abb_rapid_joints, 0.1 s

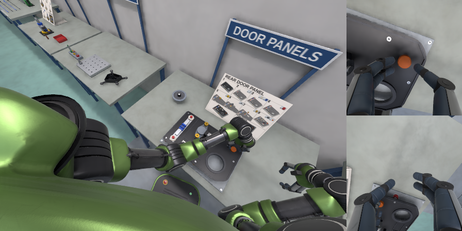R joints 50 -3 134 35 -105 136, 345 -442 171, 0 0 -100, -98 -18 0, 38, tips 0 -28 146, 12 27 147, -12 27 146. L joints -46 26 79 30 -78 132, 449 -239 86, 0 0 -100, -9 -100 0, 40, tips 0 29 145, 12 -28 147, -12 -28 146. Torso joints 687. Base. Camera 97 23 829, 49 20 -85, 37 -93 0
T_ROB_R: MoveAbsJ [50.1,-3.3,133.6,35.2,-104.6,136.4], vmax, fine, tool0;
T_ROB_R: g_MoveTo 38.0;
T_ROB_R: Set_thumb [0.0,-28.3,145.8];
T_ROB_R: Set_index [11.5,26.9,147.0];
T_ROB_R: Set_middle [-11.5,26.7,146.5];
T_ROB_L: MoveAbsJ [-46.2,25.9,79.0,29.5,-77.8,131.5], vmax, fine, tool0;
T_ROB_L: g_MoveTo 39.8;
T_ROB_L: Set_thumb [0.0,29.0,145.5];
T_ROB_L: Set_index [11.5,-28.0,146.8];
T_ROB_L: Set_middle [-11.5,-27.7,146.2];
Set_torso [687.3];
Set_base [0.0,0.0,0.0];

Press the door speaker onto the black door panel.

T_ROB_R: Set_thumb [0.0,-28.5,145.3];
T_ROB_R: Set_index [11.5,26.8,147.1];
T_ROB_L: MoveAbsJ [-46.1,26.7,81.6,29.2,-80.7,133.1], vmax, fine, tool0;
T_ROB_L: g_MoveTo 43.7;
T_ROB_L: Set_thumb [0.0,31.0,145.5];
T_ROB_L: Set_index [11.5,-30.0,146.8];
T_ROB_L: Set_middle [-11.5,-29.7,146.2];
Set_base [-0.1,-0.1,0.0];
